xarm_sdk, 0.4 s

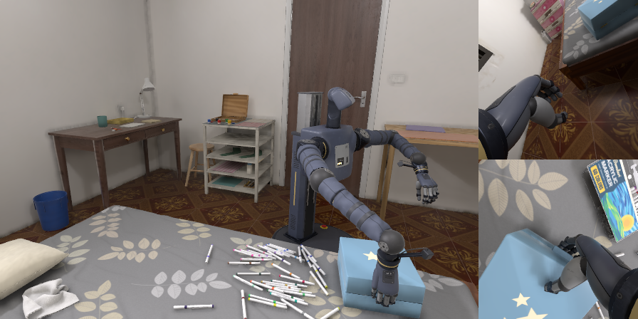R 585 -416 102, -40 62 -68, 42 -53 -74, 80, tips 15 -1 125, 21 96 125, 4 93 125, -13 95 122, -27 87 110. L 431 271 177, 6 -6 -100, -77 64 -9, 34, tips 15 -23 124, 21 -71 125, 4 -72 125, -13 -72 122, -28 -74 109. Base. Camera 932 -1333 791, -75 60 -28, 62 78 0
right.set_servo_cartesian([585.4, -415.7, 102.0, -132.6, -2.6, 35.2])
right.set_gripper_position(710)
right.move_thumb(14.6, -1.0, 124.6)
right.move_index(21.2, 95.8, 124.7)
right.move_middle(4.3, 92.7, 125.3)
right.move_ring(-12.5, 95.0, 121.6)
right.move_little(-27.0, 86.6, 110.0)
left.set_servo_cartesian([430.6, 270.6, 176.8, -175.1, -0.4, -129.7])
left.set_gripper_position(298)
left.move_thumb(14.8, -22.8, 124.4)
left.move_index(21.5, -71.2, 125.0)
left.move_middle(4.1, -71.7, 125.4)
left.move_ring(-12.8, -72.1, 121.6)
left.move_little(-27.8, -74.0, 109.0)
base.move(0.0, 0.0, 0.0)

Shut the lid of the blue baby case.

right.set_servo_cartesian([585.6, -415.0, 98.8, -131.9, -2.4, 35.3])
right.set_gripper_position(567)
right.move_thumb(15.6, 5.0, 125.6)
right.move_index(21.2, 89.8, 125.7)
right.move_middle(4.3, 90.7, 125.2)
right.move_ring(-13.1, 94.6, 121.6)
right.move_little(-28.0, 89.5, 109.0)
left.set_servo_cartesian([430.5, 270.7, 176.8, -175.1, -0.4, -129.7])
left.set_gripper_position(295)
left.move_thumb(15.0, -23.4, 124.4)
left.move_middle(4.2, -71.5, 124.7)
left.move_little(-27.8, -74.1, 109.0)
base.move(0.1, 0.0, 0.0)
